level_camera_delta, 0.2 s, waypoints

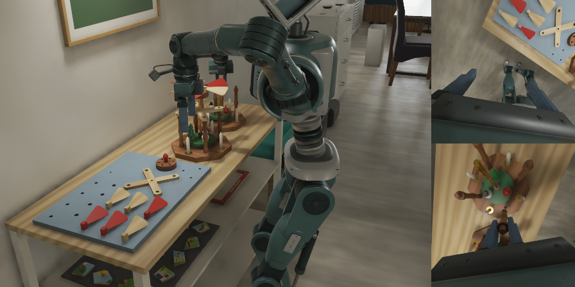R 10 628 1976, 0 99 17, 100 -1 6, 20. L -88 455 1131, 0 100 0, 11 0 99, 110. Base. Camera 1613, -1 42 91, 100 3 0

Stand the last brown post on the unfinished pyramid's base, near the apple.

R507537499500503501480 L500500500 B500500500
